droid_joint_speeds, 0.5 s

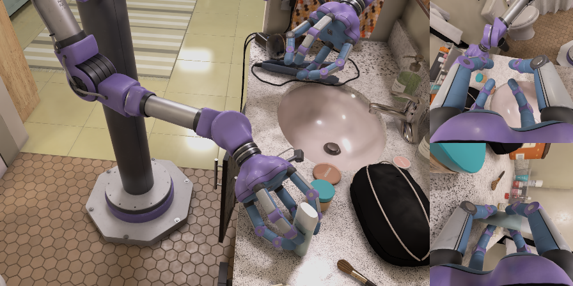R joints 18 2 76 -40 -42 113, 807 -407 55, 83 -48 -29, -18 -72 68, 33, tips 0 -27 178, 26 0 178, 0 26 178, -27 0 178. L joints 52 -8 50 110 -140 64, 667 -50 199, -29 -81 -51, -95 28 10, 51, tips 0 36 179, 36 0 179, 0 -35 178, -36 0 179. Camera 823 -828 674, -32 64 -70, 89 46 2

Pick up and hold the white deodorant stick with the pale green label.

[-0.33, 0.04, 0.59, 0.63, 0.07, -0.95, 0.91, 0.000, 0.000, 0.000, 0.000, 0.000, 0.000, 0.000, 0.000, 0.000, 0.000, 0.000, 0.000, 0.00, 0.00, 0.00, 0.00, 0.00, 0.00, 0.73, 0.000, 0.000, 0.000, 0.000, 0.000, 0.000, 0.000, 0.000, 0.000, 0.000, 0.000, 0.000]
